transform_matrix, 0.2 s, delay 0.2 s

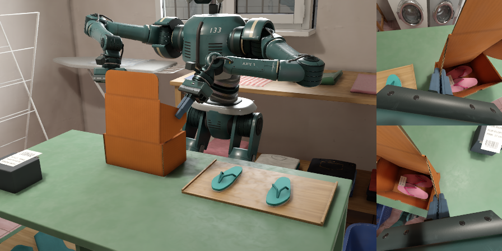R 524 -139 197, 33 16 -93, 54 -84 5, 2. L 514 143 193, 70 -25 -67, -38 -92 -5, 2. Base. Camera 1489 821 565, -79 -52 -33, -54 84 -3
right matrix: 0.776 0.537 0.332 0.524 0.514 -0.842 0.161 -0.139 0.366 0.046 -0.929 0.197; gripper: 0.002
left matrix: 0.608 -0.383 0.696 0.514 -0.289 -0.923 -0.255 0.143 0.739 -0.046 -0.672 0.193; gripper: 0.002
base: 0.000 0.000 0.000

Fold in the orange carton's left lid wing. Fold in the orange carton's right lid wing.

right matrix: 0.867 0.267 0.421 0.509 0.249 -0.963 0.099 -0.115 0.432 0.020 -0.902 0.192; gripper: 0.000
left matrix: 0.633 -0.098 0.768 0.504 -0.081 -0.995 -0.061 0.121 0.770 -0.023 -0.638 0.186; gripper: 0.000
